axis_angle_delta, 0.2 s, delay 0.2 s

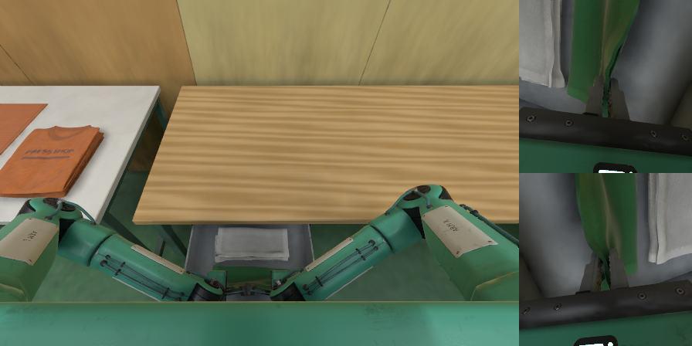R 285 -48 699, 31 10 -94, 95 0 31, 11. L 285 109 698, 31 -10 -94, -95 1 -31, 7. Base. Head 0 52. Camera 129 0 1487, 61 0 -79, 0 -100 0

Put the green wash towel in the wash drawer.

right position: -1.2 0.0 -1.9; rotation: 0.00 1.00 -0.01 5.9; gripper: 0.7
left position: -1.2 0.0 -1.9; rotation: 0.00 1.00 0.00 5.7; gripper: 0.6
base: 0.0 0.0 0.0
head: -0.1 0.0
